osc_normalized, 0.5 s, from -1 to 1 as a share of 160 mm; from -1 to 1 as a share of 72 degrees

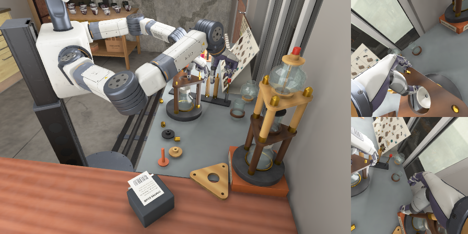R 587 -421 314, 0 0 -100, 97 26 0, 74, tips 15 2 124, 23 91 126, 7 91 126, -10 40 66, -21 39 59. L 598 -208 199, -2 0 -100, -88 47 2, 55, tips 16 -11 125, 24 -81 125, 7 -81 125, -10 -43 56, -22 -42 51. Base. Camera 131 -1068 710, 30 73 -61, 93 -38 0

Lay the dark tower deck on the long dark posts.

[0.000, 0.000, 0.000, 0.000, 0.000, 0.000, -0.54, 0.000, 0.000, 0.000, 0.000, 0.000, 0.000, 0.000, 0.000, 0.000, 0.000, 0.000, 0.000, 0.000, 0.000, 0.000, 0.001, 0.000, -0.004, 0.000, 0.000, 0.000, -0.49, -0.006, 0.198, 0.019, 0.009, -0.128, 0.008, 0.000, -0.126, 0.016, 0.001, 0.004, 0.020, 0.001, 0.013, 0.012, 0.000, 0.000, 0.000]
